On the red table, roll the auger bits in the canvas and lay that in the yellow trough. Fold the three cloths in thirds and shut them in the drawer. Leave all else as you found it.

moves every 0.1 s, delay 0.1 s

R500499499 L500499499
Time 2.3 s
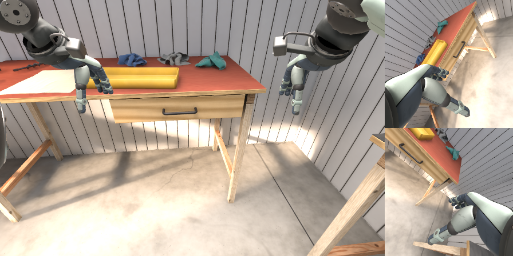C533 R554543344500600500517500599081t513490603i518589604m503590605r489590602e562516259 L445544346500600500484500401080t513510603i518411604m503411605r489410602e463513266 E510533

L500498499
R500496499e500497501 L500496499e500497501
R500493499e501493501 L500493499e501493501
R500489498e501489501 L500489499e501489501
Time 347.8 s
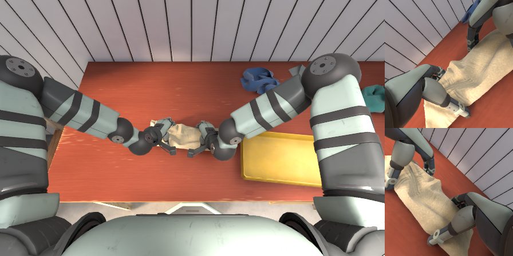C562 R508663325479597506492492599081t513489603i518585605m504584605r489584602e565567311 L478664329521598506483510402079t513512603i518423605m503418605r489418602e419565306 E500562

Rt500510501i500491500m500489500r500490500 L500498498t500499500i500502500m500511500r500510500
R500499500t499500500i500489501m500488500r500489500 Lm500511500r500511500
Rt499506502i500493501m500497500r500497500 Lt499491502i500504501m500500501r500507500
R500498501t499515503i500489501m500496500r500496500 L501499499t500480502i500508500m500500501
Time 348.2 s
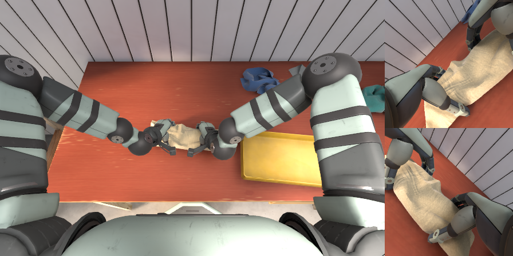C562 R508663326479598506492492599073t513489603i517577605m504574605r489572602e565567311 L478664329521598506483510402070t513510603i518425605m503429605r489430602e418564306 E500562

Rt500525504i500487500m500495499r500497500 L501499498t500472502i500512500m500501500
Rt500525503i500485500m500493499 Lt501475500i499511499m500504499r500501500
R500500500t500519500r500497500 Lt501480499i499511499m500507499r500504500
R500500501t500515499i500489499m500496500r500498500 Lt501482498i500513499m500506499r500505500
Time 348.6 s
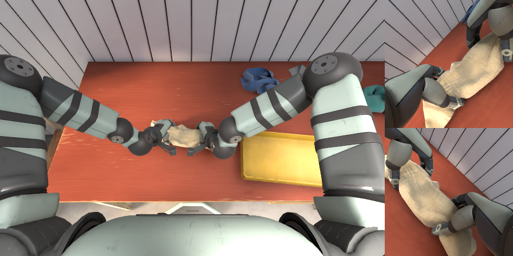C562 R508663326479597506492492599054t513504606i517571606m504570605r489569602e565567311 L478663329521598507483510402050t513493605i517430605m503430605r489431602e418564307 E500562

Rr500498500 L500500498t501482498m500506499r500505500
R500500501t501515499m500495500r500498500 Li500513498m500506499r500505500
Rt501516499i500489499r500497500 Lt500481497i499513498m500507499r500506500
Ri500488499m500494499 Lt500481497i499513498
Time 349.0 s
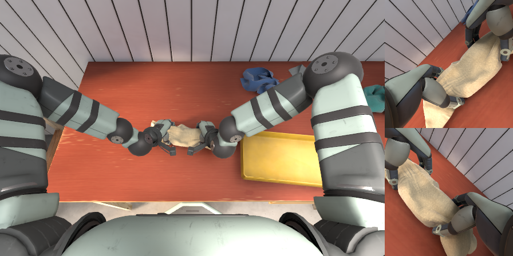C562 R508663327479597506492492599052t513505606i517570605m504569605r489567602e565567311 L478663328521598507483510402048t514492605i518433605m503431605r489432603e418564307 E500562

R500501500t501516499r500497500 Lt500480497i500513498m500507499
Rt501517499i500488499m500494499r500497500 Lt500480497i500513499m501508499r501504499
Rt500516498i500488498m500493499r500496500 L500502498i500512499m501508499r501504499
Rt500516497i500486498m500492499r500495500 Lt500496500i500508500m500506500
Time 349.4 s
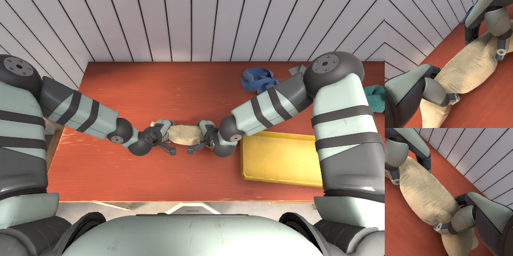C562 R508663327478597506492492599036t514516605i518565605m504564604r489565602e565567311 L478663329521597507484511402025t514477603i518440605m504438604r489437602e418564306 E500562

Ri500486499m500490500r500493500 Lt500502501m500504500r500501500
Rt499505498i500489499m500492500r500491500 Lt500502501i500505500m500503500r500501500
R500502497499499499500t499503499i499491499r500491500 Lm500503500
Rt499502500m500495500r500493500 Lt499500500
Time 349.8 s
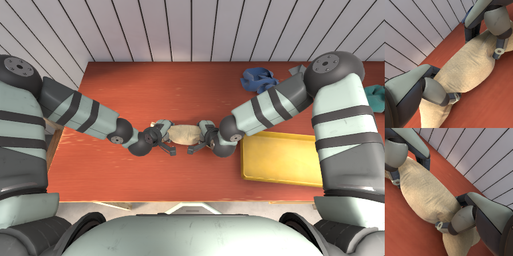C562 R508662328479597507492492599033t514514604i518560605m504559605r489558603e565566311 L478663328521598507484511402027t513481604i518442605m503441605r490439602e418564307 E500562

Rt499503500i500495500
Rt499503500i500497500m500498500 Lm500502500
Ri500497500m500498500r501496499 Lt500499500
Rr501496499 Lt500499500
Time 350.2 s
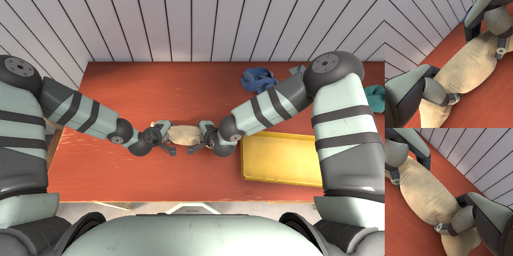C562 R508662327479598506491492599035t514511605i518558605m504558605r489556603e565566311 L478663328521598507484511402027t513482604i518442605m503443605r490439602e418564306 E500562

Rt499504500 Li500503500
Rt499503500r500496499 Lt500499500
Rt499502500i500499500m499500500r500498500 L500500499t500501500i500501500m500499500r500498500
R500502498499500500500t499493500i500512501m499512501r499512502 L500500500499501500500t500511501i500490501m500487502r500488501
